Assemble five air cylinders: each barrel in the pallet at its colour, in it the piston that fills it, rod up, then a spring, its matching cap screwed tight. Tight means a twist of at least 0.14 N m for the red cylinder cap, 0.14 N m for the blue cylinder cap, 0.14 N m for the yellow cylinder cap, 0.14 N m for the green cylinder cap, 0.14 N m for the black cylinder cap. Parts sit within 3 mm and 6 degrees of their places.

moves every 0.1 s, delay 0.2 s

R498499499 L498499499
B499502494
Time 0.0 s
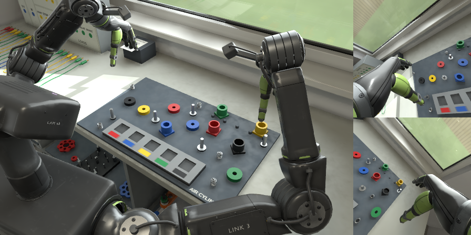C541 R558611395500600501541499591096t515488623i521606624m504606625r487607622l472604602e561624331 L461606453500600500458500409096t515512623i521394624m504394625r487393622l472396602e392607438

L499499500 B498507480
R498498499 B497514462
B496519448
B496521444
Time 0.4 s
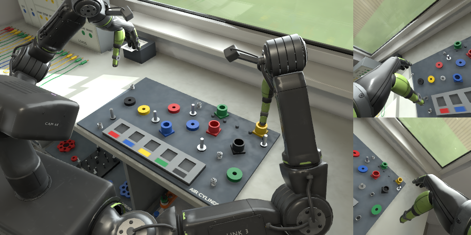C541 R559612390500600501545500589096t515488623i521606624m504606625r487607622l472604602e559624328 L464606452500600500455500411096t515512623i521394624m504394625r487393622l472396602e393607439

B496520448
B497515460
B498507479
hold
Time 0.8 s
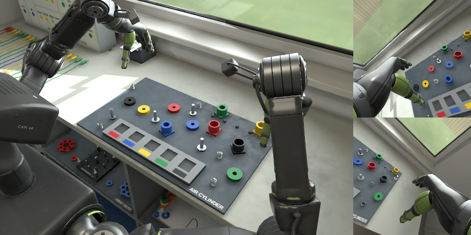C541 R556611370500600501559499580096t515488623i521606624m504606625r487607622l472604602e546624307 L474606447500600500440500420096t515512623i521394624m504394625r487393622l472396602e404607447

hold
L499499499
hold
hold
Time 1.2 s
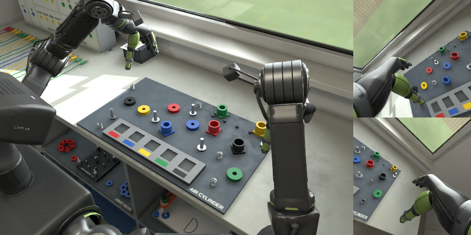C541 R557612368500600501560499580096t515488623i521606624m504606625r487607622l472604602e546624305 L475606446500600500439500421096t515512623i521394624m504394625r487393622l472396602e405607447

hold
hold
hold
R499497500 L498497500
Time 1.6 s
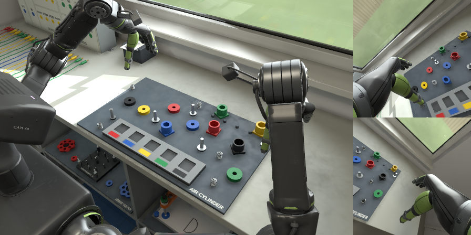C541 R557611369500600501560499580096t515488623i521606624m504606625r487607622l472604602e546624305 L475606446500600500439500421096t515512623i521394624m504394625r487393622l472396602e404607447

R498492500e500493500 L498492500e500493500
R498485500e500486499 L498485500e500486500
R498479500e500481500 L498480499e501481500
R498475499e500478502 L498476499e501478499
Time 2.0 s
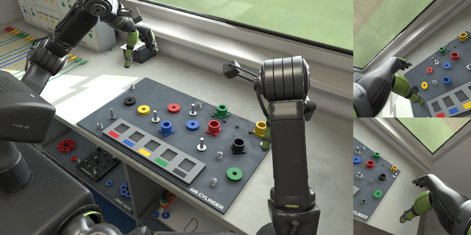C541 R557608369500600501560499580096t515488623i521606624m504606625r487607622l472604602e546621305 L475603446500600500439500421096t515512623i521394624m504394625r487393622l472396602e404603447

R498473499e500477503 L499474500e501476498
R498476500e500479501 L499477500e501478499
R499477500e500479501 L498477500e501479499
R499479500e500481500 L498479500e500481500
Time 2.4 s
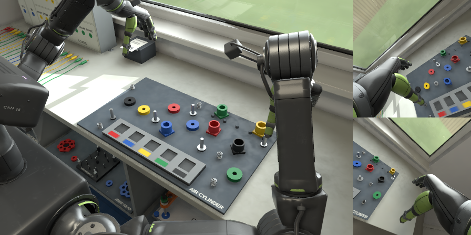C541 R557598368500600501560499580096t515488623i521606624m504606625r487607622l472604602e546611306 L475592446500600500439500421096t515512623i521394624m504394625r487393622l472396602e405594446

R498481500e500482499 L498481500e500482501
R498480500e500480499 L498480500e500480500
R498480500e500481500 L498480500e500480500
R498479500e500481501 L498479499e501480500
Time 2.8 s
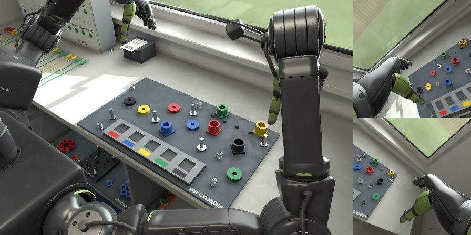C541 R557589369500600501560499580096t515488623i521606624m504606625r487607622l472604602e546603306 L475584446500600500439500421096t515512623i521394624m504394625r487393622l472396602e405585446

R498478500e500480500 L498479499e501480500
R499478500e500480500 L498479500e501480500
R499479499e500480500 L498479500e500480500
R498482499e500482499 L498482500e500482501
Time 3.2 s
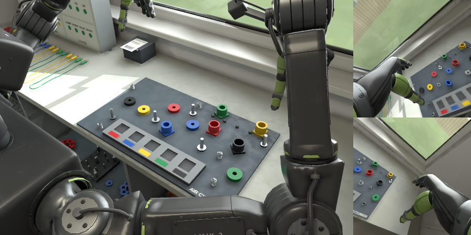C541 R557580369500600501560499580096t515488623i521606624m504606625r487607622l472604602e546594306 L475575446500600500439500421096t515512623i521394624m504394625r487393622l472396602e405576446

R498487500e500486496 L498487499e499486502
R498493500 Le500493502
L499498500
hold
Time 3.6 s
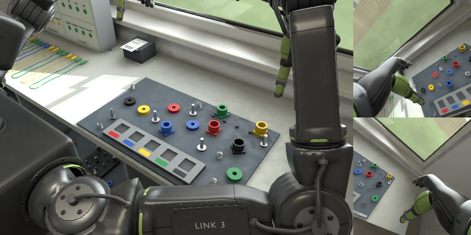C541 R557575369500600501560499580096t515488623i521606624m504606625r487607622l472604602e546588305 L475569446500600500439500421096t515512623i521394624m504394625r487393622l472396602e404570447

hold
hold
hold
Rr500499500
Ri501500500m501500500r500482501l500495503
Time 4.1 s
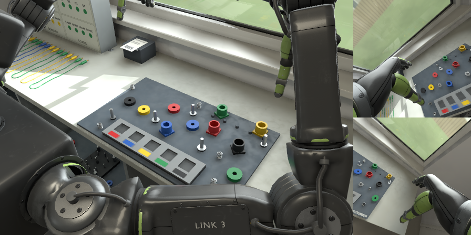C541 R557575369500600501560499580096t515488623i521606624m504606625r487607622l472604602e546588305 L475569446500600500439500421096t515512623i521394624m504394625r487393622l472396602e404570447

Ri502500500r501452490l503467506
Ri502500500m502500500r502438461l507440489
Rr502456449l507442460
Rr501482461l502470455
Rr501498480l500494469
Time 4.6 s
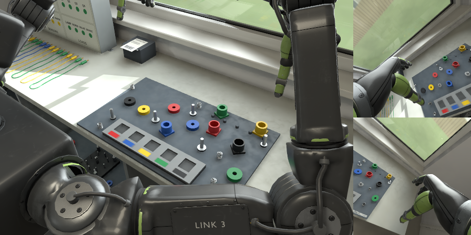C541 R557575369500600501560499580096t515488623i523605624m506606625r489547598l477555602e546588305 L475569446500600500439500421096t515512623i521394624m504394625r487393622l472396602e404570447

Rl501502489
Rr500500495l501500496
R498499500r500500498
R496500502501499501500l500500499
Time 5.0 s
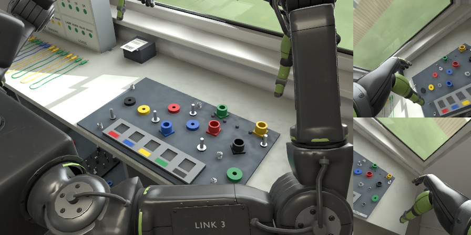C541 R557575369500600501560499580096t515488623i523606624m506606625r490540567l478539561e546588305 L475569446500600500439500421096t515512623i521394624m504394625r487393622l472396602e404570447

R494502506501498503500
R493504509502498505500
R491506512503498506500e500502500
R488507514503497508500e500502499
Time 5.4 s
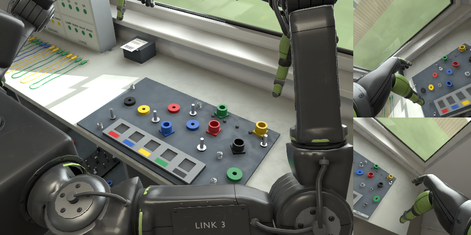C541 R556575370498600501559500581096t515488623i523606624m506606625r490540566l479539560e546588305 L475569446500600500439500421096t515512623i521394624m504394625r487393622l472396602e404570447

R485507516504496511500e501505502
R482509518505496513500e501506502
R479510520505496516500e501506501
R477510521506497519500e501508502
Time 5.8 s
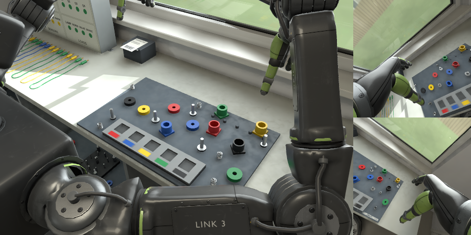C541 R550579377483598507554504584096t515488623i523606624m506606625r490540566l478539560e546590306 L475569446500600500439500421096t515512623i521394624m504394625r487393622l472396602e404570447

R474508522506497521500e500506500
R472508521505498524500e500507499
R471503521505499528500e501508502
R471501521505500531500e501509501
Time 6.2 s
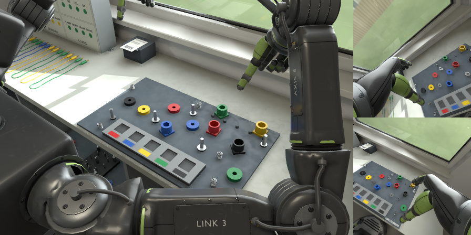C541 R539584387454588512547512587096t515488623i523606624m506606625r490540566l478539560e546593306 L475570446500600500439500421096t515512623i521394624m504394625r487393622l472396602e405571446

R472499521504501534500e501511501
R475495520502503537500e500512501 Le500500500
R479490520501505541500e501512500
R486489520499507544500e500514498
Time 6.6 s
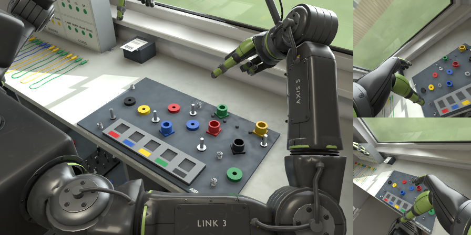C541 R526583397419556517538528588096t515488623i523606624m506606625r490540566l478539560e547597307 L475569446500600500439500421096t515512623i521394624m504394625r487393622l472396602e404570447

R495486521496508546500e500512501
R505486522494509548500e500510501
R514489523493510549500e499513498
R523493524491511551500e499514499
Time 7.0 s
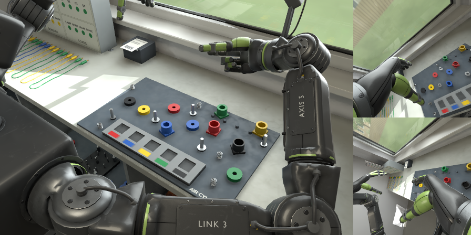C541 R521575406404494526520551584096t515488623i523606624m506606625r490540566l478539560e547602306 L475569446500600500439500421096t515512623i521394624m504394625r487393622l472396602e404570447

R530498524489511551500e499512500
R536505523488511550500e499509499
R538512522488511550500e499509500
R538520521487511549500e499509501
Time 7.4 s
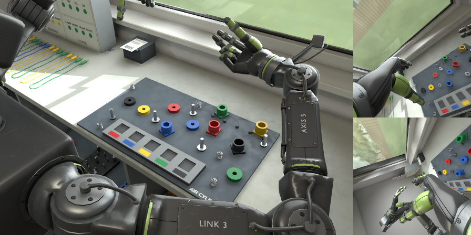C541 R535571418439435545486565575096t515488623i523606624m506606625r490540566l478539560e546607306 L475569446500600500439500421096t515512623i521394624m504394625r487393622l472396602e404570447

R534527520487510546500e499508501
R528532519487509543500e500504504
R522539518485508542500e500503505
R517542516484508539500e500501506
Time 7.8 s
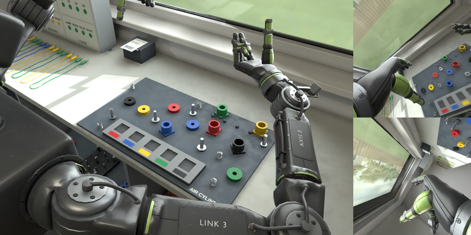C541 R554581428502423564451555568096t515488623i523606624m506606625r490540566l478539560e546610307 L475569446500600500439500421096t515512623i521394624m504394625r487393622l472396602e404570447

R513547514482508537500e500501506
R510552512480509536500e500501507
R508554509479509535500
R507555505477510534500e500498511
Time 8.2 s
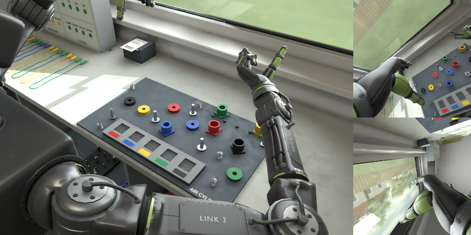C541 R564602436548457576432536563096t515488623i523606624m506606625r490540566l478539560e546611309 L475569446500600500439500421096t515512623i521394624m504394625r487393622l472396602e404570447

R507554501474511532500
R505551497473511530500e500495515
R505542492474511528500
R502534489476510526500
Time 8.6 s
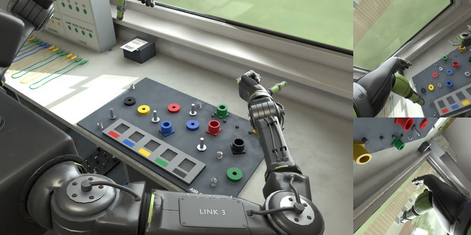C541 R569629438567515572426523564096t515488623i523606624m506606625r490540566l478539560e546609314 L475569446500600500439500421096t515512623i521394624m504394625r487393622l472396602e404570447

R499524487478509523500
R495518486479507522500
R492511486480506521500
R489505486482504519500
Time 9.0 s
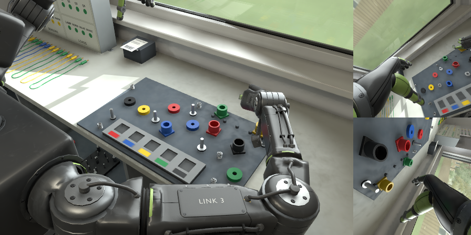C541 R570646432561562549428517567096t515488623i523606624m506606625r490540566l478539560e546607321 L475569446500600500439500421096t515512623i521394624m504394625r487393622l472396602e404570447

R486500487484503518500
R484496487485502518500
R483494487486500517500e497492515
R482491488488499515500e497492512
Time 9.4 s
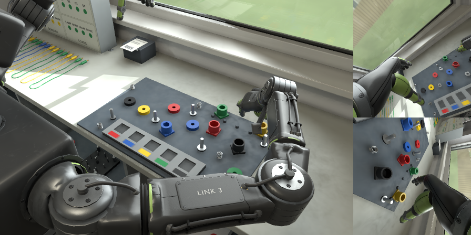C541 R564649425541587527427513567096t515488623i523606624m506606625r490540566l478539560e545605327 L475569446500600500439500421096t515512623i521394624m504394625r487393622l472396602e404570447

R483489489490499514500e498493513
R484488490491499513500e497495510
R486488491492498511500e497495511
R487488492493498509500
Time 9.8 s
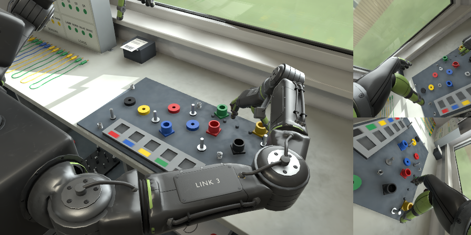C541 R556646420519598512424507564096t515488623i523606624m506606625r490540566l478539560e544601331 L475570446500600500439500421096t515512623i521394624m504394625r487393622l472396602e404570447

R488490493494498508500
R491491494496499507500
R493492495497499505500
R494493497498499504500
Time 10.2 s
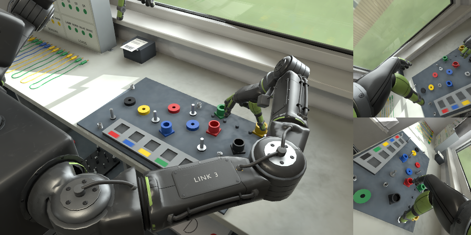C541 R551642416505600503421502561096t515488623i523606624m506606625r490540566l478539560e543600334 L475569446500600500439500421096t515512623i521394624m504394625r487393622l472396602e404570447

R496495498498499502500
hold
R498499500500500500500
hold
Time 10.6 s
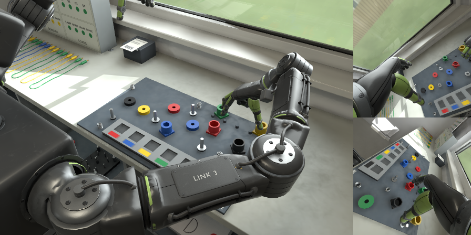C541 R549640415500600500420500560096t515488623i523606624m506606625r490540566l478539560e543599335 L475569446500600500439500421096t515512623i521394624m504394625r487393622l472396602e404570447

hold
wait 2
R498499499
R497498498
hold
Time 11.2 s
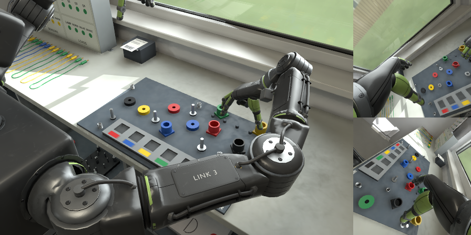C541 R549640415500600500420500560096t515488623i523606624m506606625r490540566l478539560e543599335 L475569446500600500439500421096t515512623i521394624m504394625r487393622l472396602e404570447

hold
hold
R499501500t500509501i500487501m500491500
R499503500t500512501i500485501m500488500
R498505500t500513501i501487500m500488500
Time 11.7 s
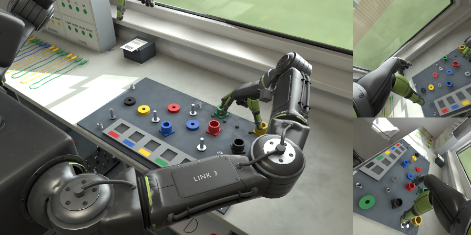C541 R549640415500600500420500560096t515488623i523605624m506606625r490540566l478539560e543600334 L475569446500600500439500421096t515512623i521394624m504394625r487393622l472396602e404570447

R498506499t500512500i501489500m500488500
R498509499t500513500i500495500m500488500
R499512499t500505500i500495500m500489500
R499513500t500505500i500496500m500495500
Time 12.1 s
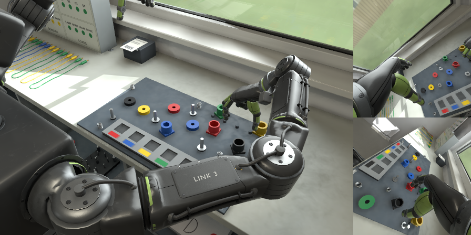C541 R549643415500600500420500560069t515504624i524586625m506590625r490540566l478539560e543601334 L475569446500600500439500421096t515512623i521394624m504394625r487393622l472396602e404570447

R499513500t500503500i500497500
R498512500t501515499i499493500m500495499r500500498l500501498e499504501
R498512499t500503500i500498500m500498500r500500499l501500500e500502502
R498510499t500499500i500501500m501500500r500500501
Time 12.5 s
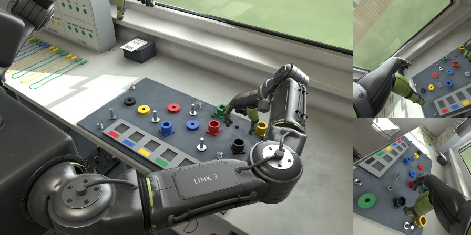C541 R549649415500600500420500560056t515511624i524582625m506582625r490540566l478539560e543604334 L475569446500600500439500421096t515512623i521394624m504394625r487393622l472396602e404570447

R499507499t499494500i500502500m500502500r500500501l500500501
R499505499
R498504500
R498502500
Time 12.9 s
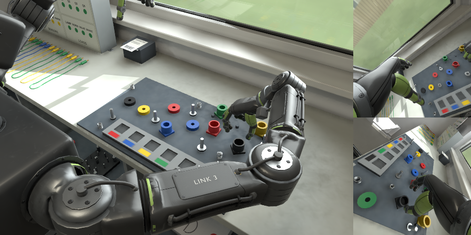C541 R549654415500600500420500560053t515513624i523581625m506581625r490540566l479539560e543605334 L475569446500600500439500421096t515512623i521394624m504394625r487393622l472396602e404570447

R499501500
R499500499
hold
hold
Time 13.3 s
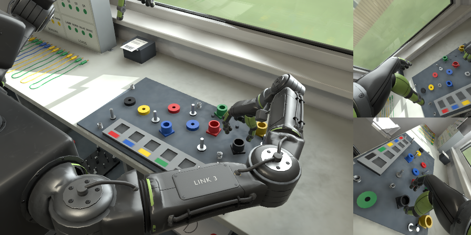C541 R549655415500600500420500560054t515512624i523581625m506581625r490540566l478539560e543606334 L475569446500600500439500421096t515512623i521394624m504394625r487393622l472396602e404570447

hold
R500502499t500504500i500499500m500499500
R502506498t501509500i500496500m500497500r500500498l501500498
R502513498t500503500i500499500m500499500r500501500l501500500
R500519498t500498500r500500501
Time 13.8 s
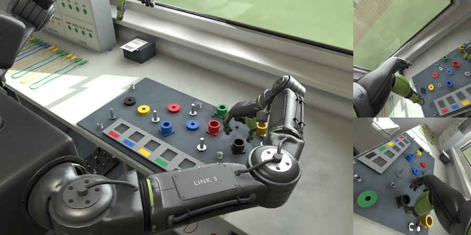C541 R549657414500600500420500560049t515516624i523580625m506580625r490540566l478539559e543607334 L475569446500600500439500421096t515512623i521394624m504394625r487393622l472396602e404570447

R499519499r500500501
R499513499
R498507499
R498502499
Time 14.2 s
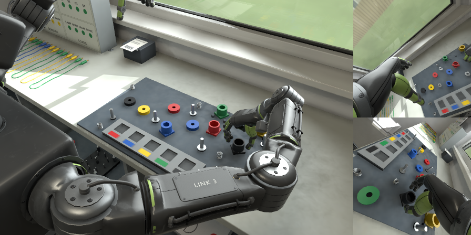C541 R550664414500600500420500560051t515514624i523580625m506580625r490540566l479539560e543610334 L475569446500600500439500421096t515512623i521394624m504394625r487393622l472396602e404570447

hold
R499499500
hold
hold
Rt500505500i500495500m500495500
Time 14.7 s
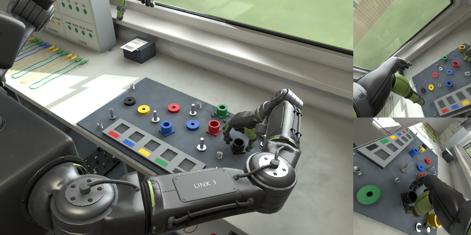C541 R550665414500600500420500560051t515514624i523580625m506580625r490540566l479539560e542611334 L475569446500600500439500421096t515512623i521394624m504394625r487393622l472396602e404570447

hold
Rt500505500i500495500
R499499499t500504500i500495500m500496500
Rt500504500i500495500m500496500
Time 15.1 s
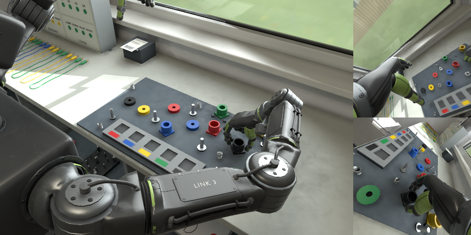C541 R550665414500600500420500560042t515518624i523575625m506575625r490540566l479539560e542611334 L475569446500600500439500421096t515512623i521394624m504394625r487393622l472396602e404570447

Ri500495500m500496500
Rt500504500i500495500m500496500
Rt500504500i500495500m500496500
Rt500499500i500499500m500501500
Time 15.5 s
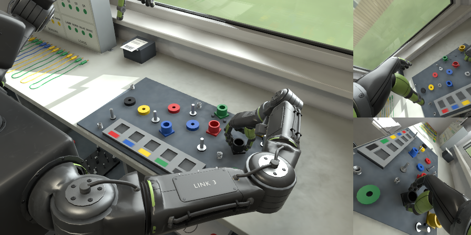C541 R550665414500600500420500560033t515522624i524569626m506571625r490540566l479539560e542611334 L475569446500600500439500421096t515512623i521394624m504394625r487393622l472396602e404570447

Rt500504499i500498499m500499499
Rt501509498i500496499m500497499r500500497l500500498
Rt501512498i499494499m500495499
Ri499494499r500500497l501500497
R498498500t501511498i499493499m500495499r500500497l501500497
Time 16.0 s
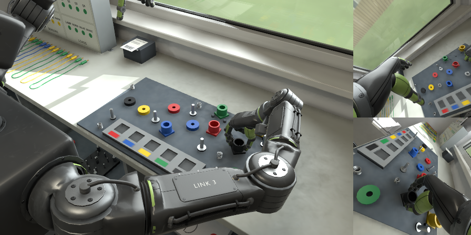C541 R550666414500600500420500560032t515522624i524569625m506571625r490540565l479539559e542611334 L475569446500600500439500421096t515512623i521394624m504394625r487393622l472396602e404570447

R498494499r500500497
R497489499500501500500r500500497l500500498
R492483496500505500500r500500497l500500498
R484480493500509500500
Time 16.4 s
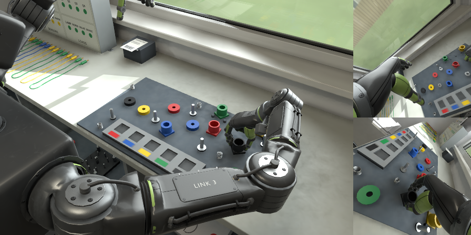C541 R550664414500600500420500561031t515523624i524568626m506570625r490540561l479539555e543610333 L475569446500600500439500421096t515512623i521394624m504394625r487393622l472396602e404570447

R475482489500513499500r500501497l500501498e508489471
R469487486500515499500e507488468
R467491485500517500500
R467494486500518501500m500495498r499501499l500501499
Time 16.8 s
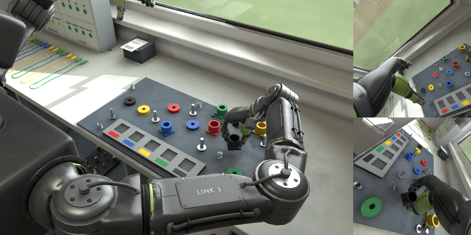C541 R542657410501600500431501572031t515523624i524568626m506570625r490540558l479540553e546606321 L475569446500600500439500421096t515512623i521394624m504394625r487393622l472396602e404570447

R467496486500518501500
R466496486500518500500
R466498485500517500500i499494498m500495499r500502499l500501499
R465499485500517500500
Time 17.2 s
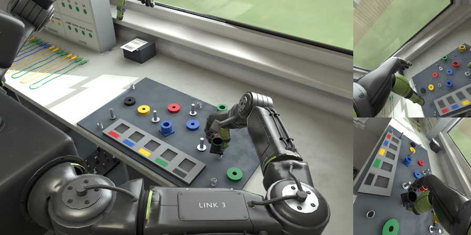C541 R528656404500600500452500588031t515523624i524568626m506570625r490541557l478541552e547603309 L475569446500600500439500421096t515512623i521394624m504394625r487393622l472396602e404570447

R465500485500516501500
R468503486500514501500
R477506490500510500500
R486508494500506500500e500502501
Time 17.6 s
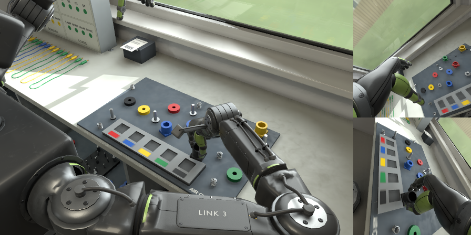C541 R513656398500600500475500597031t515523624i524568625m506570625r490543556l478542551e546602304 L475569446500600500439500421096t515512623i521394624m504394625r487393622l472396602e404570447

R493506497e500499502
R497503499500501500500
R498501500
hold
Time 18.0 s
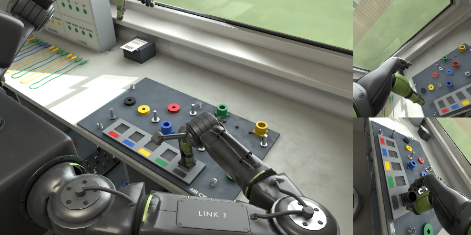C541 R508659396500600500483500598031t515523624i524568625m506570625r490543556l478542551e546602304 L475569446500600500439500421096t515512623i521394624m504394625r487393622l472396602e404570447

R499500500
hold
hold
hold
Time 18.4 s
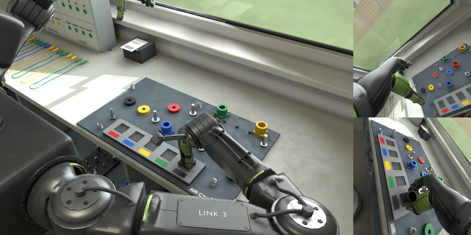C541 R508660396500600500483500599031t515523624i524568625m506570625r490543556l478542551e546603304 L475569446500600500439500421096t515512623i521394624m504394625r487393622l472396602e404570447

R499500500
R498501500500500499500
R498503500
R499503500501501499500
R499503500
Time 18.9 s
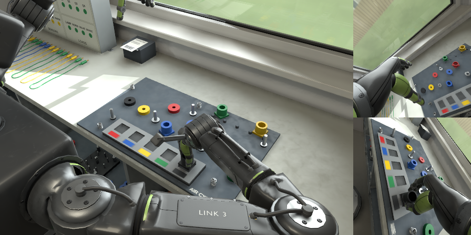C541 R508661396501600500483500599031t515523624i524568625m506570625r490543556l478542551e546603305 L475569446500600500439500421096t515512623i521394624m504394625r487393622l472396602e404570447

R499502499500500499500
R499502499
R499502500
R498503500
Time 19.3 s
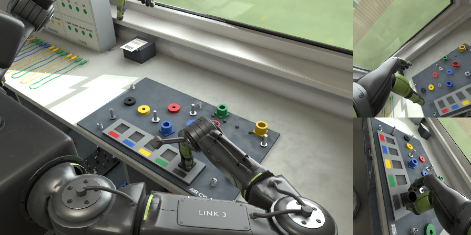C541 R508662396502600501483500599031t515523624i524568625m506570625r490543556l478542551e546604305 L475569446500600500439500421096t515512623i521394624m504394625r487393622l472396602e404570447

R499503500
hold
R499500499
hold
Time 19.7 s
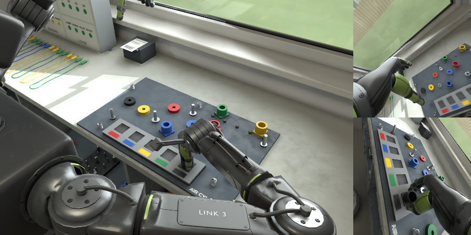C541 R508664396502600501483500599031t515523624i524568625m506570625r490543556l478542551e546605305 L475569446500600500439500421096t515512623i521394624m504394625r487393622l472396602e404570447

hold
Rt501509499i499495499m500496499
R499498500t500503500i500498500m500499500
Rt500499500i500501500m500501500
R499497500t500497500i500503500m500503500
R499493499t500495500i500505500m500505500
